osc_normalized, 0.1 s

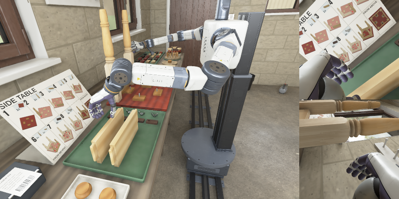R 686 -286 1000, 85 21 -47, 8 85 52, 60, tips 15 9 124, 21 84 126, 4 84 126, -13 85 121, -27 87 109. L 620 553 925, 0 0 -100, -97 24 0, 35, tips 15 -22 125, 21 -72 125, 4 -72 126, -12 -73 122, -27 -75 110. Base. Camera 382 1086 1284, 9 -88 -47, -100 -9 -3

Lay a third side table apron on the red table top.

[0.000, 0.000, 0.000, 0.000, 0.000, 0.000, -0.25, 0.000, 0.000, 0.000, 0.000, 0.000, 0.000, 0.000, 0.000, 0.000, 0.000, 0.000, 0.000, 0.000, 0.000, 0.000, 0.000, 0.000, 0.000, 0.000, 0.000, 0.000, 0.26, 0.000, 0.000, 0.000, 0.000, 0.000, 0.000, 0.000, 0.000, 0.000, 0.000, 0.000, 0.000, 0.000, 0.000, 0.000, 0.000, 0.000, 0.000]
